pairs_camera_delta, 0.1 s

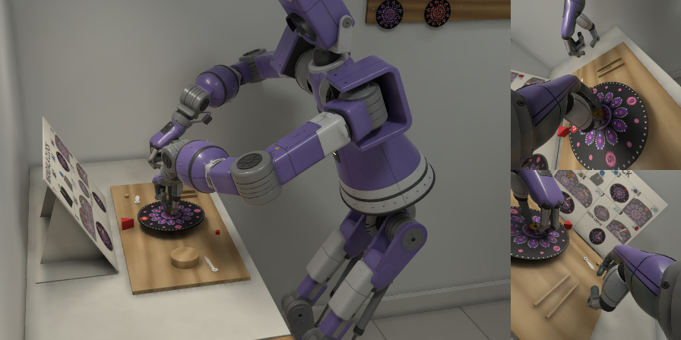R -261 -4 2067, -3 91 41, -86 19 -47, 13, tips 17 27 106, 17 67 108, 6 44 74, -10 40 66. L -225 105 1898, -3 92 39, 46 36 -81, 16, tips 15 -31 124, 24 -62 126, 6 -63 125, -10 -41 57. Base. Camera 921, 3 -92 -40

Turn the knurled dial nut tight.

R: position x=+0 y=+0 z=+0 grip=+1 thumb thumb_x=+0 thumb_y=+0 thumb_z=+0 index index_x=+0 index_y=+0 index_z=+0 middle middle_x=+0 middle_y=+0 middle_z=+1 ring ring_x=+0 ring_y=+0 ring_z=+1 | L: position x=+0 y=+0 z=+0 rotation rx=-0.4 ry=+19.9 rz=+8.2 grip=-15 thumb thumb_x=+1 thumb_y=-9 thumb_z=-2 index index_x=-1 index_y=+7 index_z=-2 middle middle_x=+0 middle_y=+4 middle_z=-1 ring ring_x=+0 ring_y=+0 ring_z=+0 | base forward=+0 left=+0 turn_left=+0.0
